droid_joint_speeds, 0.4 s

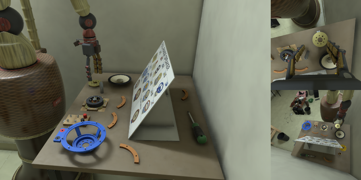R joints -34 0 42 121 -2 17 35, 315 192 78, 1 -1 -100, -2 100 -1, 88. Torso joints 243. Camera 828 -681 539, -26 83 -49, 95 30 -1

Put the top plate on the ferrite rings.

[-0.11, 0.12, 0.09, -0.08, 0.01, -0.13, 0.10, 0.33, 0.000]
